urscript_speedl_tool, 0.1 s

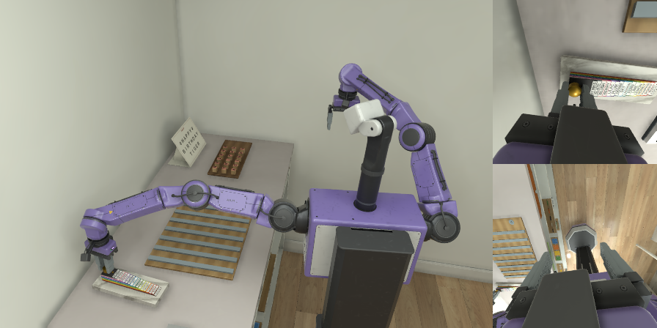R 385 729 1431, 0 100 0, 100 0 -9, 94. L -479 1076 1012, 0 100 0, 93 0 -38, 25. Base. Camera 1998, 1 54 84, 100 -1 0

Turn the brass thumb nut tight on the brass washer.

speedl(in_tool([0.000, 0.000, 0.000, 0.00, 0.00, 0.00]), a=5) # right
rq_move(0) # right
speedl(in_tool([0.000, 0.000, 0.000, 0.01, -0.01, 0.02]), a=5) # left
rq_move(147) # left
set_base([0.000, 0.000, 0.00])
